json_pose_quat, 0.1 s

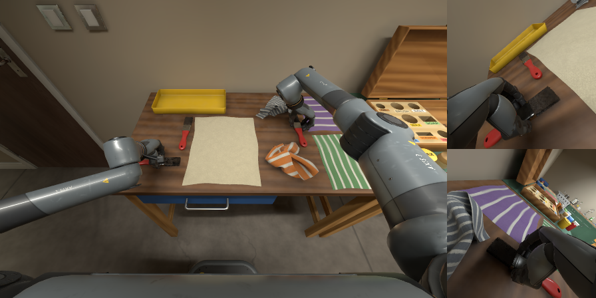R 699 -340 866, 0 -1 -100, 1 -100 1, 30, tips 17 22 123, 26 69 124, 6 69 124, -14 66 121. L 498 251 867, 0 0 -100, -100 -3 0, 30, tips 17 -22 123, 25 -68 125, 6 -69 125, -14 -64 121. Base. Head 0 52. Camera 125 0 1416, 62 0 -79, 0 -100 0
{"right": {"position": [0.699, -0.340, 0.866], "rotation": [0.004, 1.000, 0.004, -0.001], "gripper": 0.030, "thumb": [0.017, 0.022, 0.123], "index": [0.026, 0.069, 0.124], "middle": [0.006, 0.069, 0.124], "ring": [-0.014, 0.066, 0.121]}, "left": {"position": [0.498, 0.251, 0.867], "rotation": [0.001, -0.716, 0.698, -0.001], "gripper": 0.030, "thumb": [0.017, -0.022, 0.123], "index": [0.025, -0.068, 0.125], "middle": [0.006, -0.069, 0.125], "ring": [-0.014, -0.064, 0.121]}, "base": [0.000, 0.000, 0.000], "head": [0.002, 0.907]}

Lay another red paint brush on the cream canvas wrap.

{"right": {"position": [0.698, -0.340, 0.872], "gripper": 0.015, "thumb": [0.018, 0.037, 0.120], "index": [0.025, 0.060, 0.122], "middle": [0.006, 0.065, 0.123], "ring": [-0.014, 0.064, 0.120]}, "left": {"position": [0.499, 0.251, 0.872], "gripper": 0.016, "thumb": [0.018, -0.037, 0.120], "index": [0.024, -0.059, 0.123], "middle": [0.006, -0.064, 0.123], "ring": [-0.014, -0.062, 0.120]}, "head": [0.004, 0.906]}
